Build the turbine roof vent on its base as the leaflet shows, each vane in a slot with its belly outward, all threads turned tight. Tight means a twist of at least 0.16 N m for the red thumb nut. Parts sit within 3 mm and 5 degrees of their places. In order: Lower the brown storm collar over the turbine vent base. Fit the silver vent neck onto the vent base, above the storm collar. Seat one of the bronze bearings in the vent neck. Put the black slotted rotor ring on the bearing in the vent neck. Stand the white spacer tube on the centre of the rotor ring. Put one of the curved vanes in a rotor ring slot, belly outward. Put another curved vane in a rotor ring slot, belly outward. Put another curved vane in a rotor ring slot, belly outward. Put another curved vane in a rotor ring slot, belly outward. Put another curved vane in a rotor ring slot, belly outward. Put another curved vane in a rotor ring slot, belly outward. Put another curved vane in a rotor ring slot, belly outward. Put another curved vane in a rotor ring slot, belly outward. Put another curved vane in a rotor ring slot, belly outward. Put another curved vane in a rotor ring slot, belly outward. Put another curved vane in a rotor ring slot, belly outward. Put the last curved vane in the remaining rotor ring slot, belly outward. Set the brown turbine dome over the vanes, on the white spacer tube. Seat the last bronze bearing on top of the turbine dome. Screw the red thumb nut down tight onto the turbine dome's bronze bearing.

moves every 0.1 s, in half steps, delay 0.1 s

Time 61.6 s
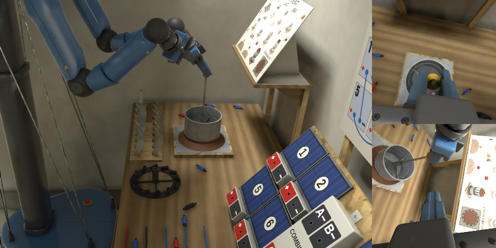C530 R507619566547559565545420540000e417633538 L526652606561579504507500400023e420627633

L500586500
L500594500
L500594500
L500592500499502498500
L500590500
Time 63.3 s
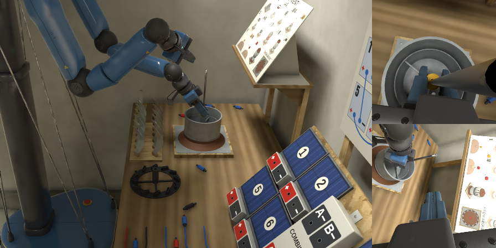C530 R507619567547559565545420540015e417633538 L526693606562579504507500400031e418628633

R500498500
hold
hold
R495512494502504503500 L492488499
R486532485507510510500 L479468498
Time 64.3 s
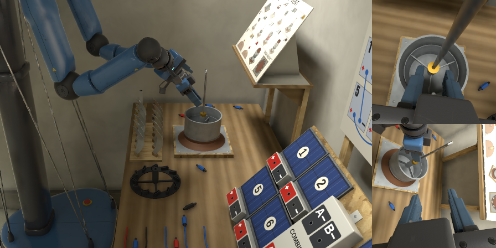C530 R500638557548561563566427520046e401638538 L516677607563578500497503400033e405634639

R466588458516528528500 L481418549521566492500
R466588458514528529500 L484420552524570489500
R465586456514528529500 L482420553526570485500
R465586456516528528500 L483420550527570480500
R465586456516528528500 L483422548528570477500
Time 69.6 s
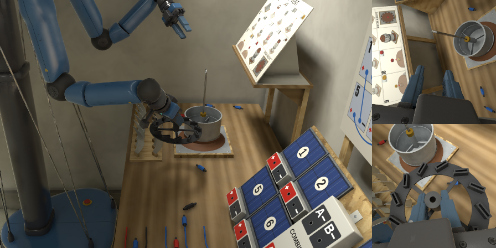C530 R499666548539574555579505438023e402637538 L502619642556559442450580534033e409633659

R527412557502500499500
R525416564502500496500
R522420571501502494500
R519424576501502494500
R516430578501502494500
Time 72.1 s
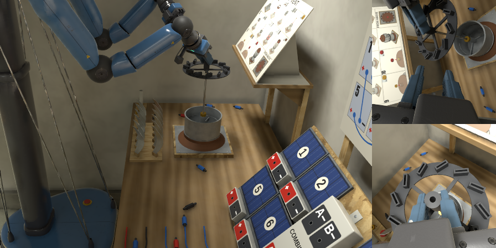C530 R524635607545571555577500436023e428627555 L502619642556559442450580534033e409633659

hold
R501506502497502502500
R502512503495500504500
R502514503497500502500
R501514502
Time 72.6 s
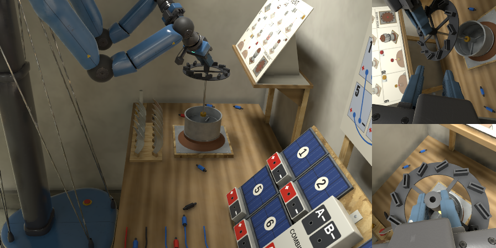C530 R525638607543573553577500436023e429627555 L502619642556559442450580534033e409633659

hold
hold
hold
R499510498503500498500
R498522497504500495500
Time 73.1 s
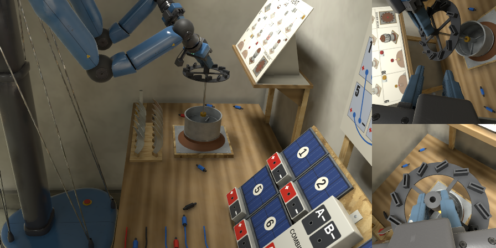C530 R525640607544572553577500436023e428628555 L502619642556559442450580534033e409633659

R498546497505500496500
R499566498
R499580498
R500584500
R499588498
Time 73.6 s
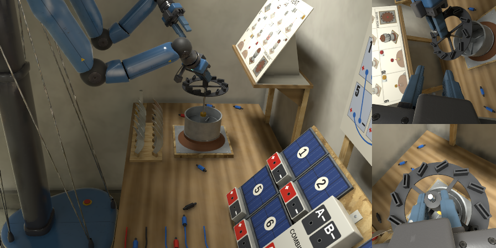C530 R524658607545571555577500436023e422630553 L502619642556559442450580534033e409633659

R499588498
R500588500
R499582498
R499564498
R499544498
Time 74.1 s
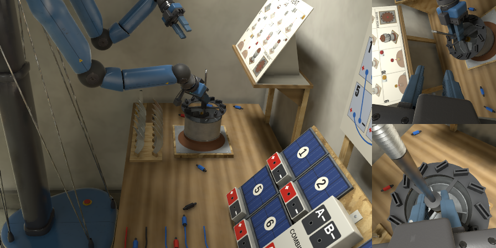C530 R524681607545570555577500436023e421631553 L502619642556559442450580534033e409633659

R499522498
hold
hold
hold
R499500498498500501523 L500500500500500500505
hold
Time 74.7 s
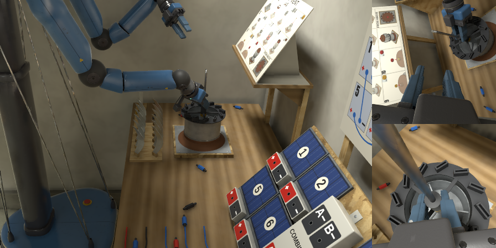C530 R524684607545571555577500436023e422631553 L502619642556559442450580534033e409633659

R499500498500500500500
hold
hold
hold
R498492497 L494508502496490505500
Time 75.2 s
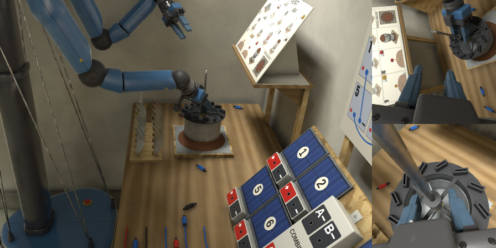C530 R524684606545571554577500436046e422631553 L502619642556559442450580534038e409633659

R491482492 L484522509488476514500
R484470482 L475538513481460524500
R478460474 L467550519477446532500
R475452469499498498500 L461558521473438535500
R476450468496494495500 L459562523472436536500
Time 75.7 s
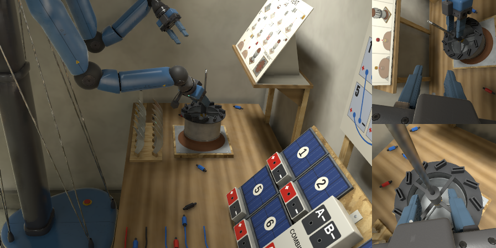C530 R521677602545571554577500436046e416633550 L497629646561563453428570500038e395637655

R481448467493488488500 L462562523472436533500
R484444465489480481500 L461564524471434531500
R485442464485472476500 L459566525471432529500
R488438464483468470500 L456566525472430526500
R490438463481466467500 L456566525471430521500
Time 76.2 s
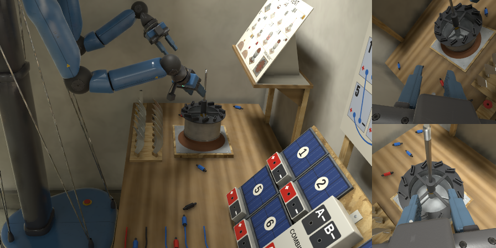C530 R515661592547569555585481452046e410636546 L485647653564572475432538437038e376639649

R489438461479464465500 L455568526473428517500
R487438462479464465500 L453572527475426513500
R487438462479464465500 L450574530476426511500
R490438463479464465500 L447578532478426507500
R490438463479464465500 L442584533482426503500
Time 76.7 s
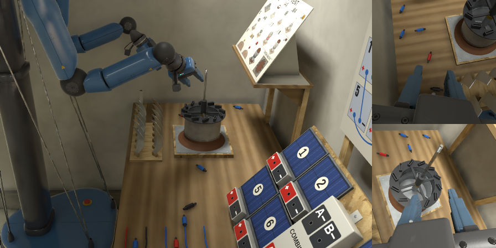C530 R512644581550564559583446489046e409636543 L472667661562578501488511401038e357636646

R487438462481464467500 L442584533487428500500
R487436462481464467500 L441584534492432496500
R490438463481466467500 L441584534495438494500
R488440464480468470500 L439584532500442493500
R490450470484472475500 L439582532503446490500
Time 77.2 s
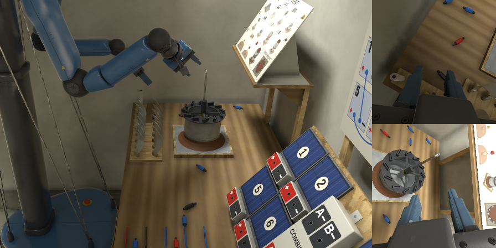C530 R508627571549560563559424526046e414634540 L456690670554578532549501413038e345633650

R493462478489480481500 L439582532507450490500
R496478488494488489500 L445574530508456491500
R499490496 L456558525507466492500
L472536516504478495500
R500500500500500500500 L488514507502490499500
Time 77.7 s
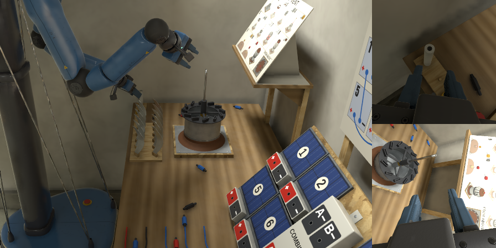C530 R507619567548559565545420539046e416633538 L442710678543571556579500439038e346633655

L496502501500496500500
hold
hold
L510514513
L519530523
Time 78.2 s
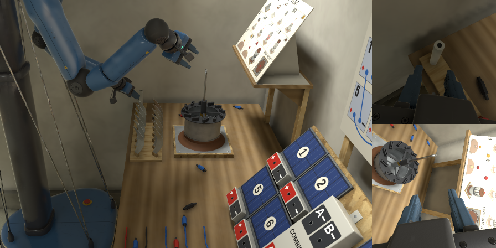C530 R507619566548559565545420539046e416633538 L441711678542571557581500441038e347633654

L524538529
L523538531
L520534527
L517528522
L510516513
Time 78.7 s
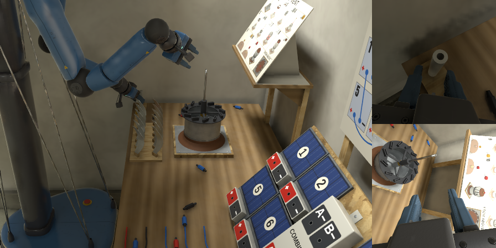C530 R507619566548559565545420539046e416633538 L447721686542571557581500441038e357636649

hold
hold
hold
L500498500500500500462
hold
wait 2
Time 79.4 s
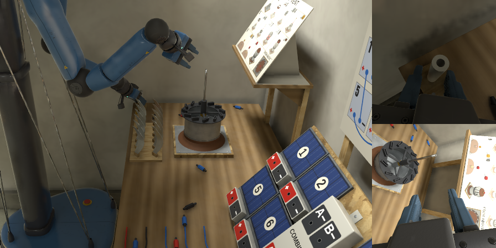C530 R507619566548559565545420539046e416633538 L448722687542571557581500441038e357636648

hold
hold
hold
hold
L500496500
L500476500
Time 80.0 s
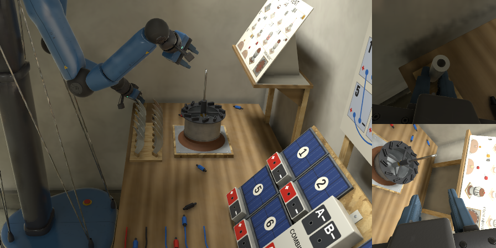C530 R507619566548559565545420539046e416633538 L448722687542571557581500441016e357636648

L500454497
L510438487500504500500
L527432473500510500500
L544430455500516500500
L557432443500520500500
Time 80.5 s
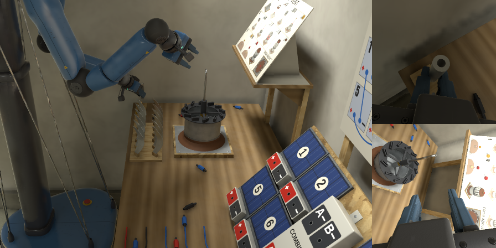C530 R507619567548559565545420539046e416633538 L452708683544571555578500437016e352635650

L564434438500520500500
L564434435500522500500
L564434435500522500500
L564432435500522500500
L561432435500522500500
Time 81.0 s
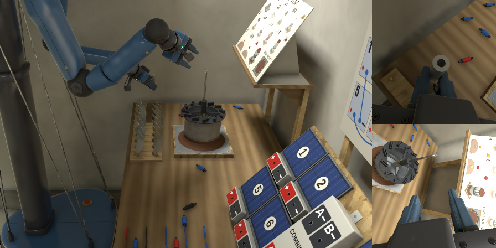C530 R507619567548559565545420539046e416633538 L469689665554571545563500423016e361637654

L561434435500522500500
L561434435500522500500
L561432435499522498500
L561432435499522498500
L561432435500522500500
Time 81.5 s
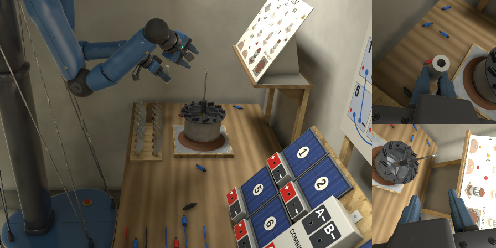C530 R507619567548559565545420539046e416633538 L486671647563571533546500411016e375639651

L561434435500522500500
L561434435500522500500
L561432435500522500500
L560432433498522501500
L560432433498522501500
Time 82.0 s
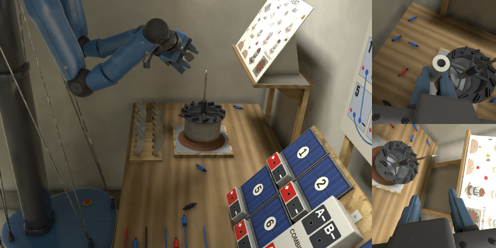C530 R507619566548559565545420539046e416633538 L503652629568571519526500404016e395637644

L558432434499522498500
L558440434499520498500
L558448437500518500500
L551470445500512500500
L541494455
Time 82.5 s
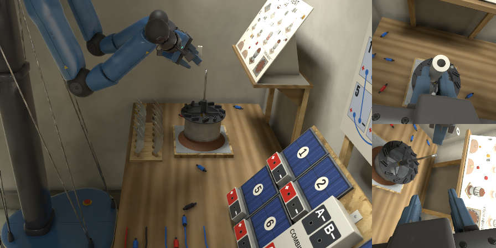C530 R507619566548559565545420539046e416633538 L519636611570571506508500400016e414630635

L524506472499502498500
L507508490
hold
L497502502
L498500501
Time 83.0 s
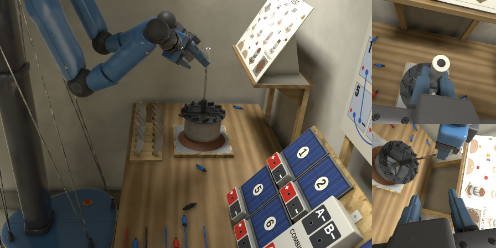C530 R507619566548559565545420539046e416633538 L524637606571571505507500400016e416629633

hold
hold
L500502500
L498504501
L498510501
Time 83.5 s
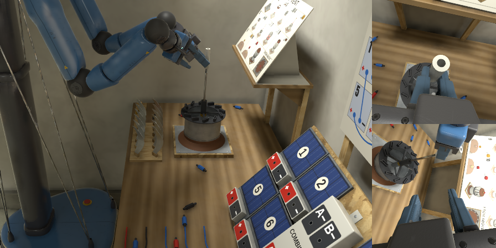C530 R507619566548559565545420539046e416633538 L524638606571571505507500400016e416629633

L498514501
hold
L500502500
hold
hold
L501506502501500504500
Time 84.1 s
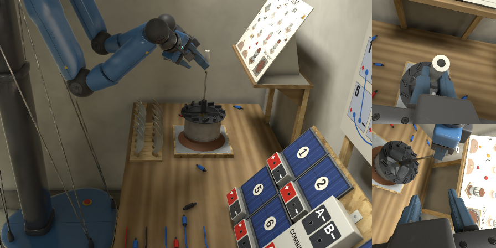C530 R507619566548559565545420539046e416633538 L524640606571571505507500400016e415629633

L503512500500500507500
L503516500
L503514500
L503510500
hold
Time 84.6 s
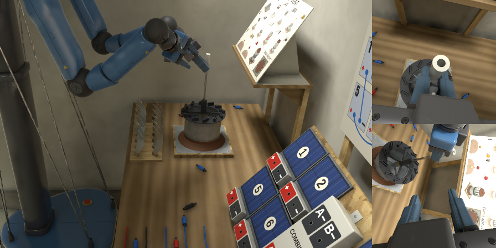C530 R507619567548559565545420539046e416633538 L524643606568573505507500400016e416629633

hold
hold
L500510500500500497500
L499520498501500494500
L500538500501500494500
L498554501
